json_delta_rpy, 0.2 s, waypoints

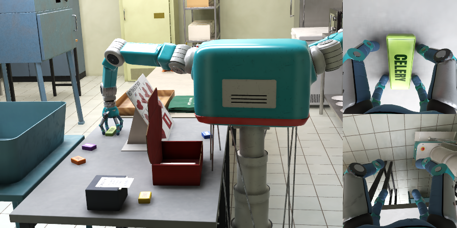R 434 -138 130, 0 0 -100, -71 70 0, 74, tips 0 -44 123, 44 0 123, 0 44 123, -44 0 123. L 285 711 12, 1 0 -100, -78 62 -1, 74, tips 0 46 123, 53 0 123, 0 -41 123, -43 0 123. Base. Camera -1742 -155 714, 93 25 -28, 25 -97 -4

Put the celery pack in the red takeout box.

{"right": {"position": {"x": 0.2, "y": 0.3, "z": 0.0}, "grip": 0.60, "thumb": {"thumb_x": 0.0, "thumb_y": 0.0, "thumb_z": -0.3}, "index": {"index_x": 0.7, "index_y": 0.0, "index_z": 0.0}, "middle": {"middle_x": 0.0, "middle_y": 0.3, "middle_z": 0.0}, "ring": {"ring_x": -0.2, "ring_y": 0.0, "ring_z": -0.2}}, "left": {"position": {"x": 0.3, "y": -0.1, "z": -1.8}, "rotation": {"roll": 0.2, "pitch": -0.1, "yaw": 0.0}, "grip": 0.52, "thumb": {"thumb_x": 0.0, "thumb_y": -5.0, "thumb_z": 0.0}, "index": {"index_x": -1.3, "index_y": 0.0, "index_z": 0.1}, "middle": {"middle_x": 0.0, "middle_y": 5.0, "middle_z": 0.0}, "ring": {"ring_x": 5.0, "ring_y": 0.0, "ring_z": 0.0}}, "base": {"forward": 0.1, "left": 0.0, "turn_left": 0.0}}
